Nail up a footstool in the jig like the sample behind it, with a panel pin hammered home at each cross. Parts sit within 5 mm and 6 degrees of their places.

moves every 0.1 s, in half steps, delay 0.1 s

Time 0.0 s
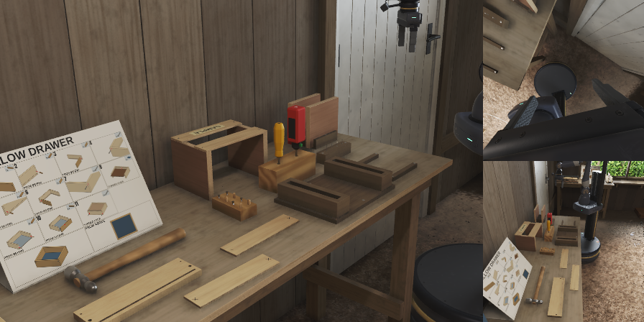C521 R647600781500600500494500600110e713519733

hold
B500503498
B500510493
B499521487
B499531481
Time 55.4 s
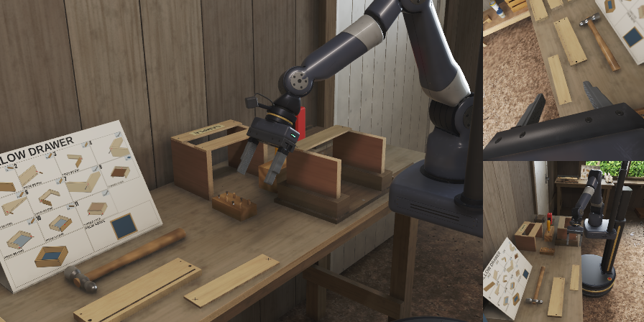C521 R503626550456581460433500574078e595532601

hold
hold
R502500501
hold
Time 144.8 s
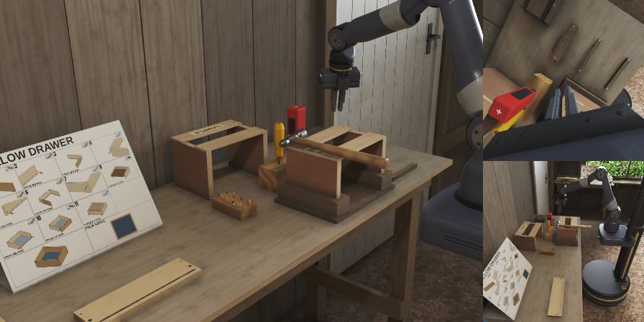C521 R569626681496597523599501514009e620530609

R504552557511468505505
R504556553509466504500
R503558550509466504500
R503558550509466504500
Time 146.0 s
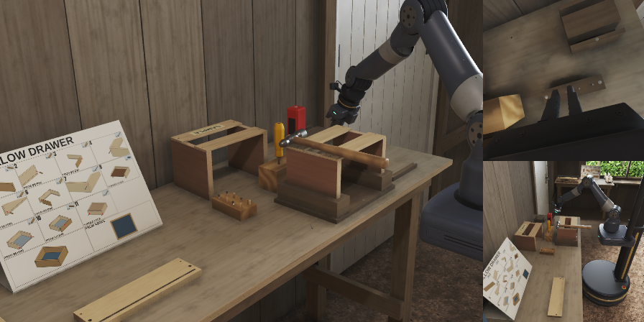C521 R570659713469591528569501573017e617551637

hold
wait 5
R500498496
hold
hold
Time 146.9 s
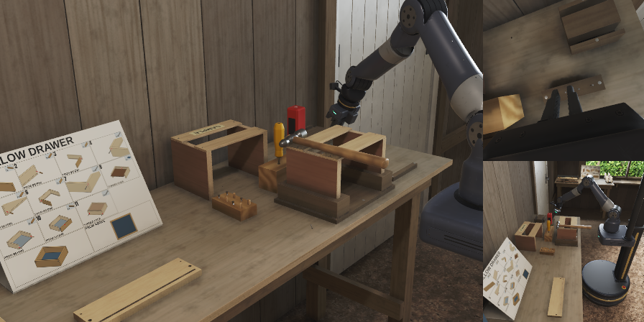C521 R570659712469591529569501573017e617551637

hold
R499512502
R496524503
R497526501
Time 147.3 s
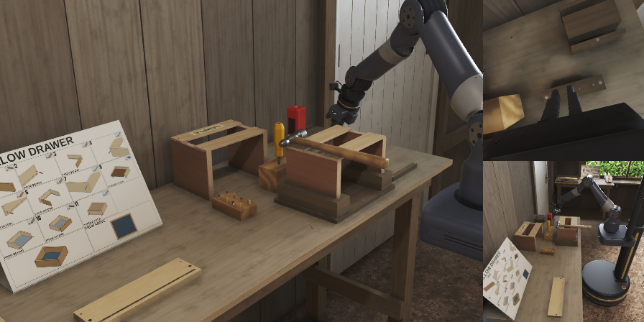C521 R570660712469591529569500573017e617551638

R500520500
R503510499
hold
hold
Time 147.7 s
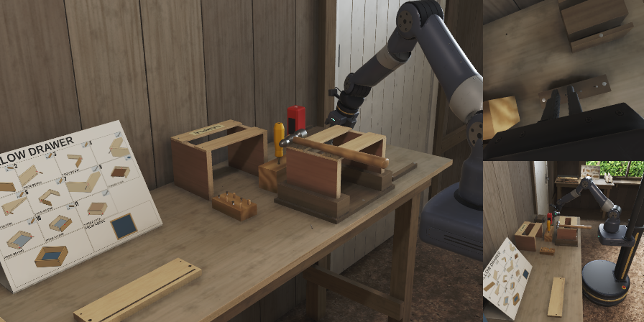C521 R569664713469591529569501573017e616554640

hold
hold
R501498498500500500483
hold
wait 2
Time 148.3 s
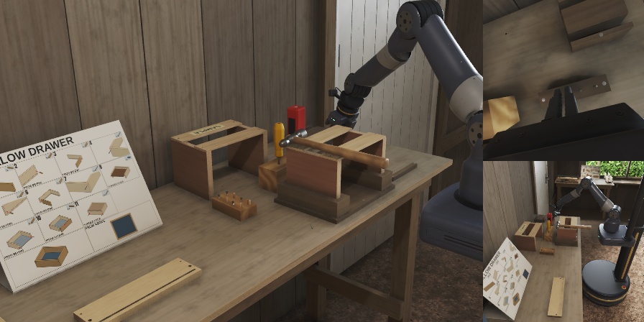C521 R569664713469591529569500573003e616554640

hold
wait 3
R501486498
R501472498
R501456494500502500500
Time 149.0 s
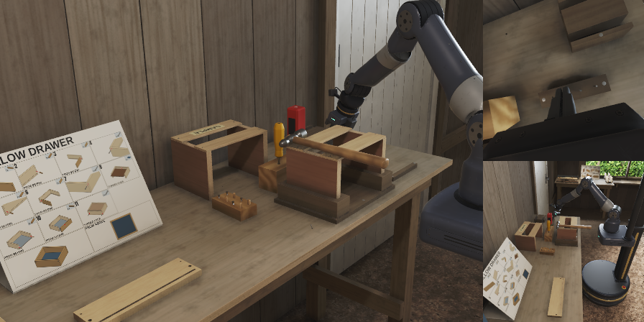C521 R569663713469591529569500573002e616553639

R500442487500508500500
R498428468498518499500
R494418453498528499500
R493414444499534497500
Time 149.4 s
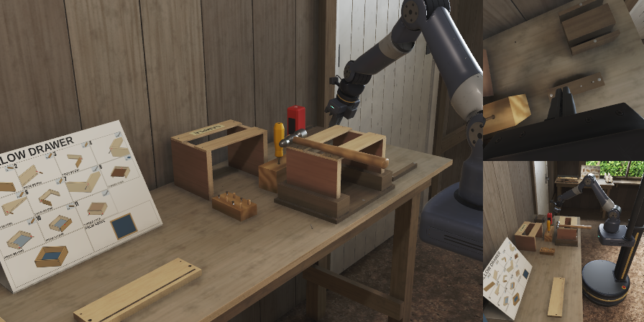C521 R569651710471591530574501568002e618546632

R494412442496536498500
R494412442496536498500
R494412442496536498500
R494412442496536498500
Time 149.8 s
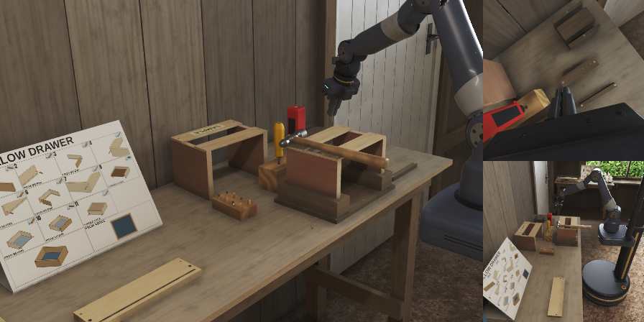C521 R567632697481592535589500546002e620534617

R495412445496536498500
R493416441496536500500
R493424435496536500500
R491442425496534498500
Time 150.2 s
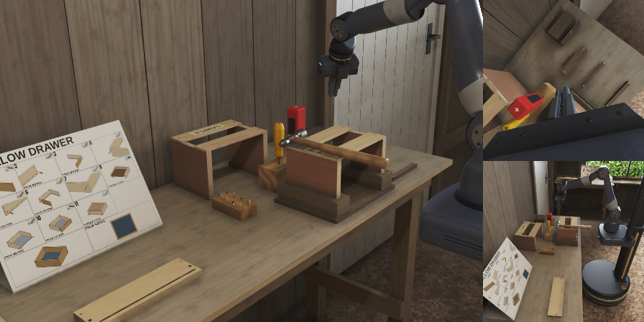C521 R566613684492593536598500521002e623527604

R489464415496534498500
R487484405496536500500
R485494400497536501500
R484500397497534501500
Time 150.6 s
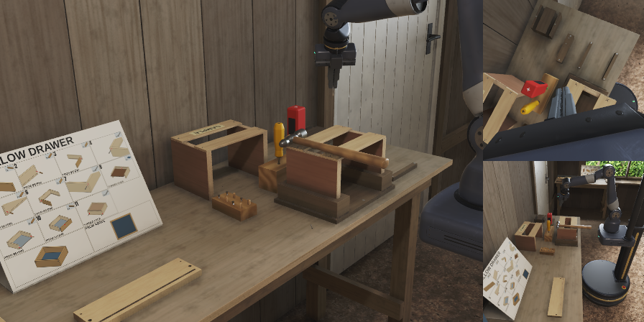C521 R563604666502594535600500494002e625524594

R484504397495534502500
R484512397495536502500
R484520397495536502500
R484528399496536503500
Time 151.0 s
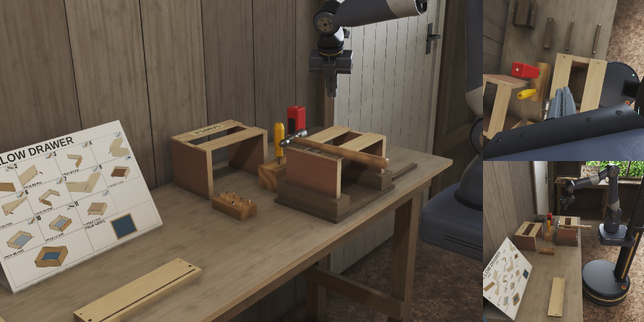C521 R559606640511594531594500465002e624523586

R485534402496536503500
R485536402496534503500
R487538405495534502500
R489542422496528503500
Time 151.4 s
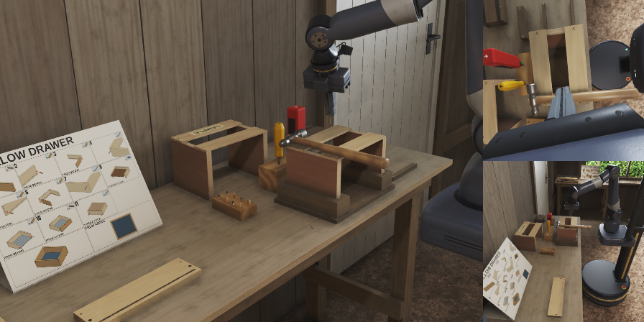C521 R556612621517595526583501444002e621523583

R492546443497520501500
R499546471497512501500
R501542494
R502524501
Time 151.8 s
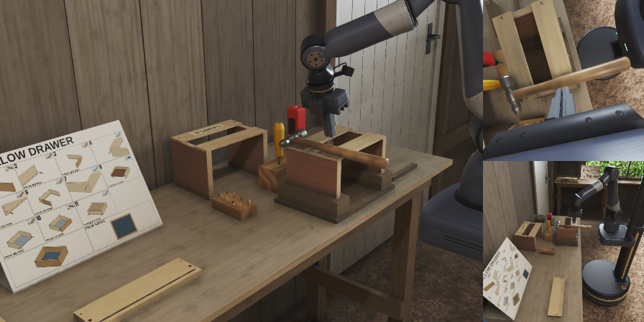C521 R554622608520596521573500431002e616525581

hold
hold
hold
hold
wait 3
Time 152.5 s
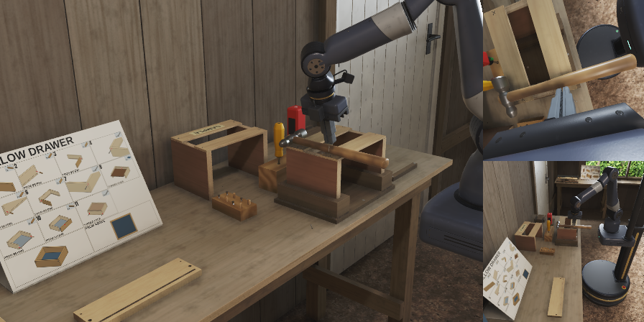C521 R554625608520596521573500431002e614525582

hold
R503500504
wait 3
R506506505501500503500
R509512509502502505500
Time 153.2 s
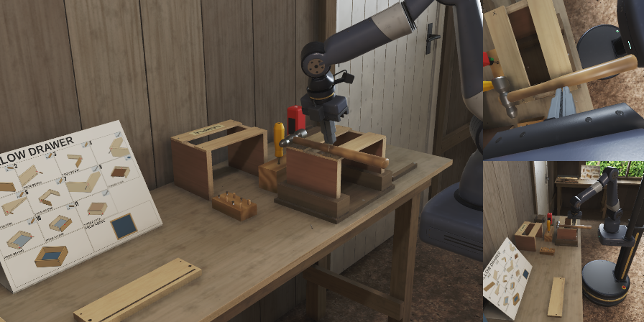C521 R555626608520596521573500431002e615525582

R509512509502502505500
R507510508
hold
hold
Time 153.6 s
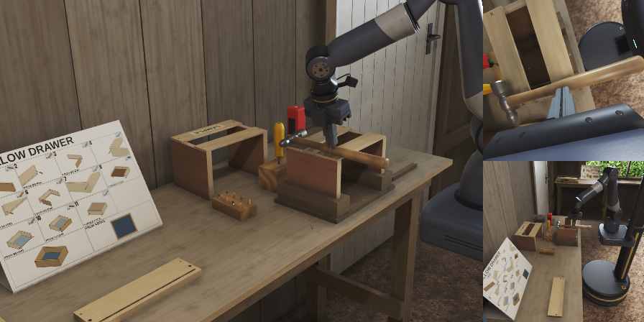C521 R556628610517596522572503431002e615525582

hold
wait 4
R505500503
hold
R505498504
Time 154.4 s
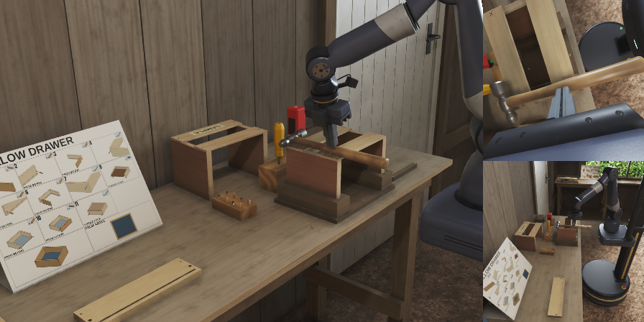C521 R556628610517596522572503431002e616525582

hold
hold
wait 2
R502502501
R503504499
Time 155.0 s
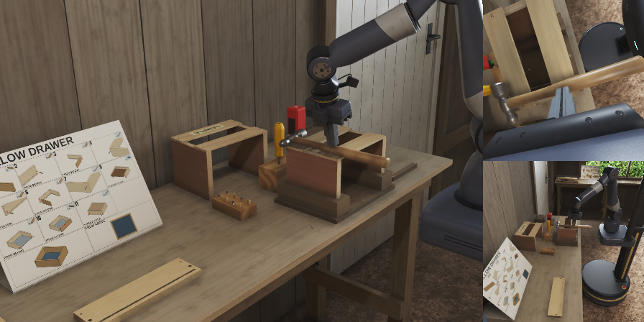C521 R557628611517596522572503431002e616525582

hold
R502500501
hold
hold
hold
R502500501
R502502501
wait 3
R502502501502500501510
hold
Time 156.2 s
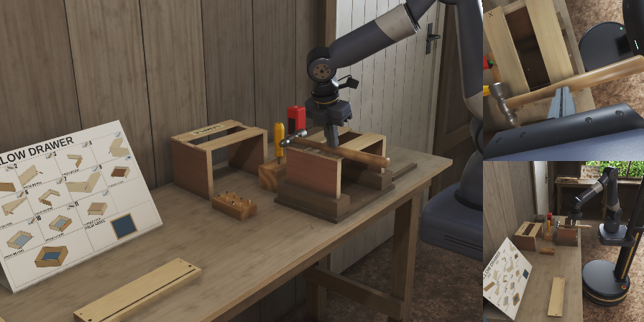C521 R557629610517596522572503431002e615525582

hold
hold
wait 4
R502494501
R502488501
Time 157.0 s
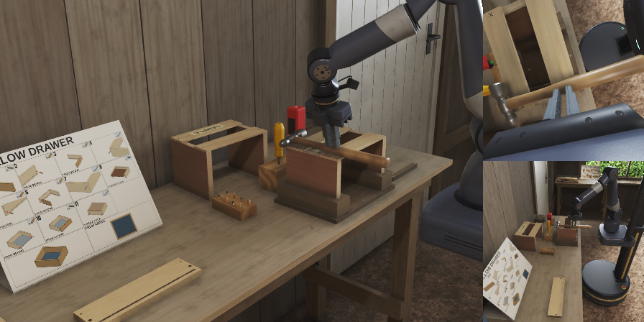C521 R557629610517596523572504431012e615525582

R502486501
R502486501496500503488
R502492501487498509500
R504496502476498517500
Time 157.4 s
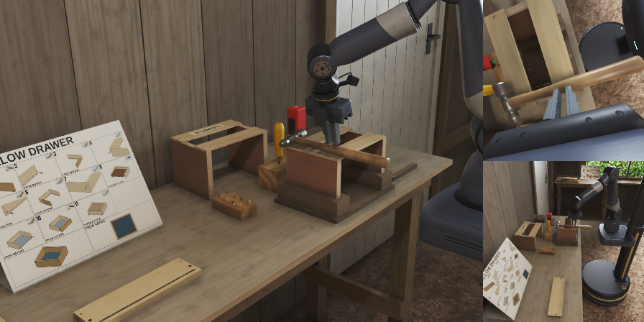C521 R556627610515597520572503431006e618524582

R504498502472498522500
R504498500472498522500
R502500501482500514500
hold
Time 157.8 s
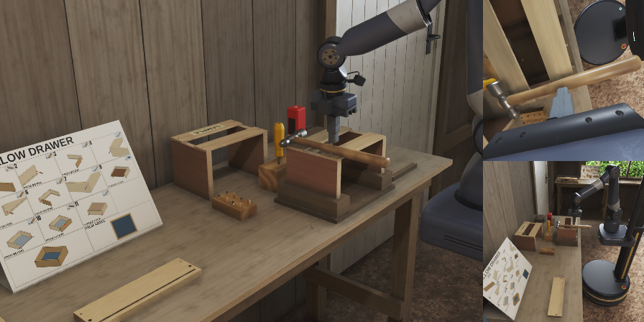C521 R557626611502600502573500432000e623523584

hold
R503498499
hold
hold
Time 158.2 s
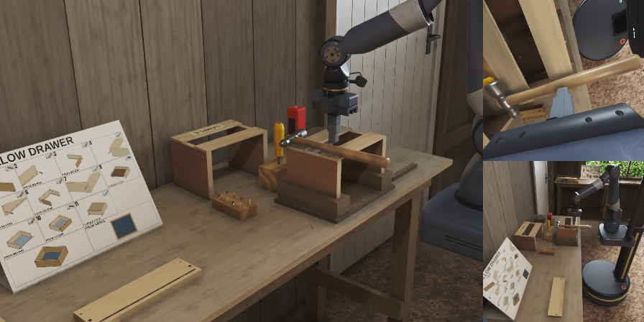C521 R557626611500600500573500431000e624523584

hold
R494504493
R487508485
R490508489
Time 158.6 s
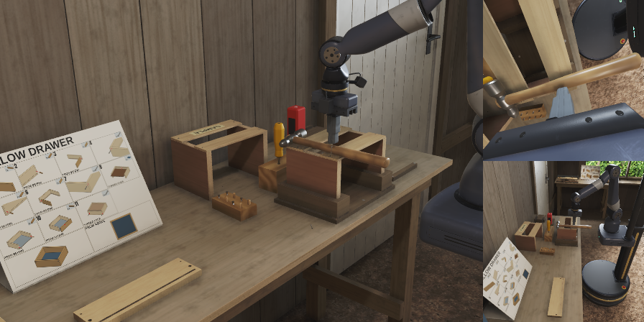C521 R556627609500600500573500431000e624523584

R497506496
hold
hold
hold
R504502502
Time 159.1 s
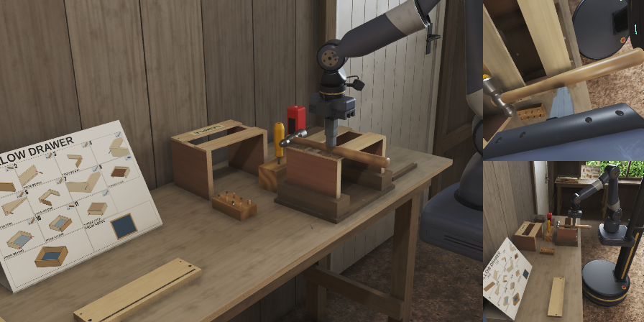C521 R555628608500600500573500431000e622523584

R504504502
R502504501
hold
R502502501
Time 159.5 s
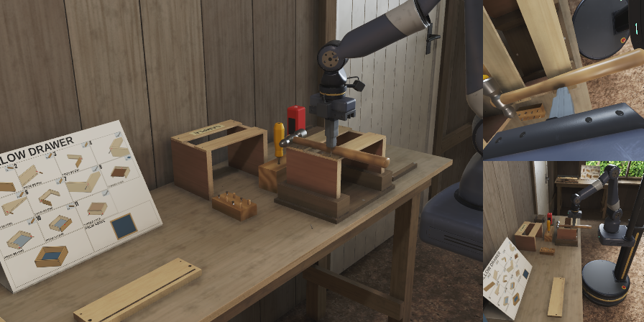C521 R555629609500600500573500431000e622523585

R502504501
hold
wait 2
R501504498
R499504497
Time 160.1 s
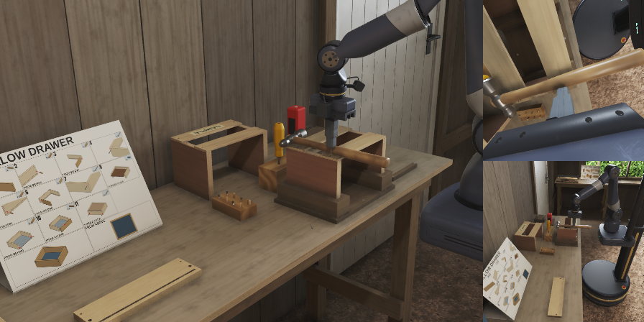C521 R555629609500600500573500431000e622523585

R499504497
hold
R502504496
hold
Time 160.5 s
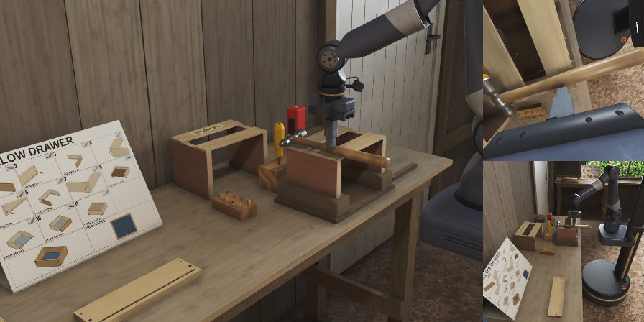C521 R554629608500600500573500431000e622523584

hold
hold
R502506501
R502508501
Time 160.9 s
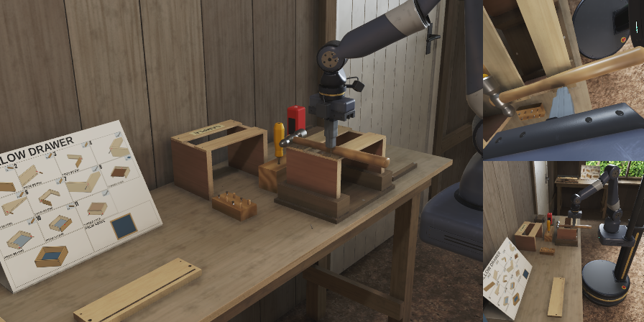C521 R554629608500600500573500431000e622523584

R503510499
R503512499
hold
hold
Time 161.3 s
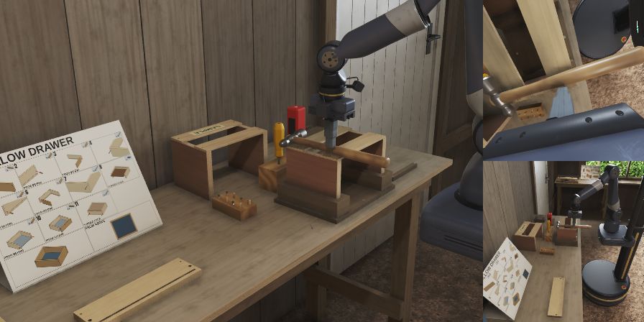C521 R554629608499600500573501431000e621523584

R503516499
R503518499
hold
R505518498
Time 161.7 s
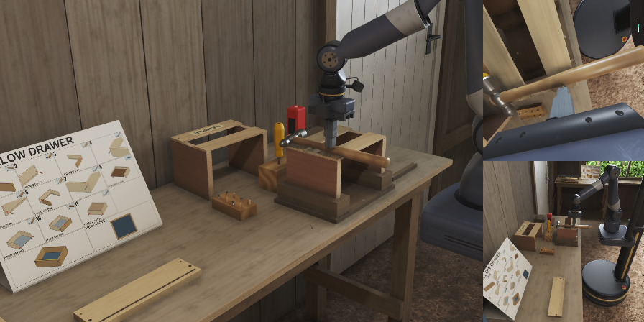C521 R554629608499600501573501431000e621523584

hold
hold
hold
hold
